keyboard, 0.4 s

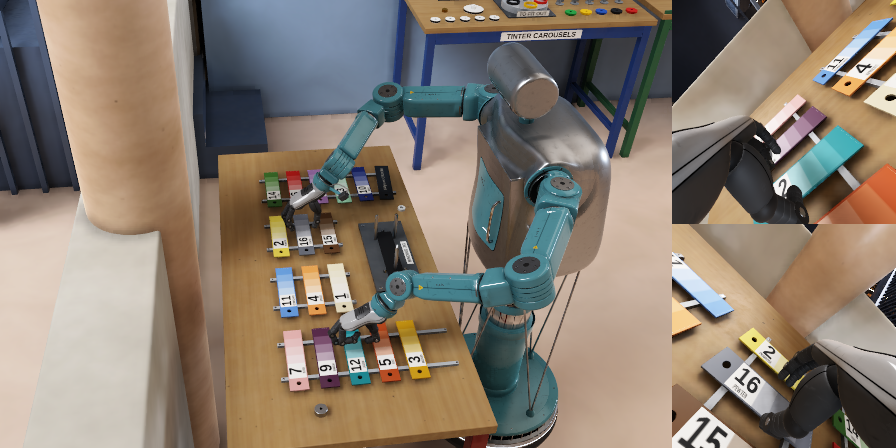R -64 1293 1668, 0 100 1, -99 1 -15, 50, tips 15 14 124, 21 80 125, 4 80 125. L 76 1293 1203, 0 100 -1, 99 0 14, 32, tips 16 -15 109, 16 -79 109, 6 -44 74. Base. Camera 1333, 2 61 79, 100 -2 0

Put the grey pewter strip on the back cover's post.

R> f20 s3 L> x1
